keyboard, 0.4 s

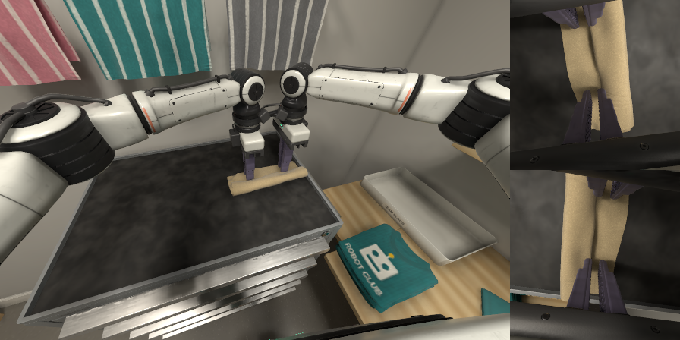R 92 385 403, 0 100 0, -28 0 96, 11. L -19 387 371, 0 100 -1, 28 -1 -96, 11. Base. Head -8 45. Camera 1374, 0 71 71, 100 0 0

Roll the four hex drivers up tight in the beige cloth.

R> d3 r18 s13 L> d4 r18 s12
